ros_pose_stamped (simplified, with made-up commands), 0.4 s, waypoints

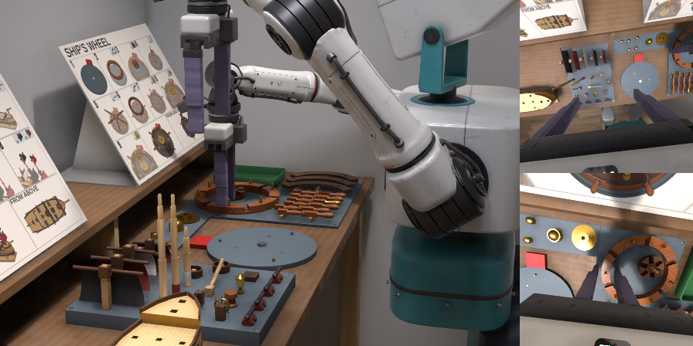R 521 -273 34, 0 0 -100, -1 -100 0, 36. L 432 90 289, 0 0 -100, 0 -100 0, 128. Base. Camera 0 1392 584, 25 -93 -27, -97 -26 -1
right_pose: {position: {x: 0.5212, y: -0.2730, z: 0.0343}, orientation: {x: -1.000, y: 0.004, z: 0.001, w: 0.000}}
right_gripper: {position: 0.0358}
left_pose: {position: {x: 0.4316, y: 0.0897, z: 0.2893}, orientation: {x: 1.000, y: 0.001, z: 0.000, w: 0.001}}
left_gripper: {position: 0.1280}
base: {forward: 0.0000, left: 0.0000, turn_left: 0.000}

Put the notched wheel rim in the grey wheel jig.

right_pose: {position: {x: 0.5215, y: -0.2729, z: 0.0150}, orientation: {x: -1.000, y: 0.004, z: 0.000, w: 0.001}}
left_pose: {position: {x: 0.4317, y: 0.0898, z: 0.2892}, orientation: {x: 1.000, y: 0.001, z: 0.000, w: 0.001}}
